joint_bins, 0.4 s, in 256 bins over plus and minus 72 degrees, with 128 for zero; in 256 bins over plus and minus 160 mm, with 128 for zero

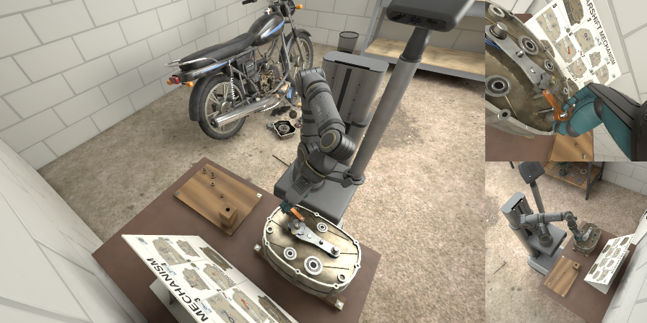R joints -53 -28 -18 121 -46 71 54, 364 59 129, -2 -22 -98, 98 -21 2, 14, tips 13 21 104, 12 58 105, 5 36 61. Torso joints 351. Base. Camera 700 189 695, -52 -44 -73, -60 79 -6

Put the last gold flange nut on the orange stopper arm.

132 110 124 135 119 125 133 42 128 128 128 128 128 128 128 128 128 127 128 128 128
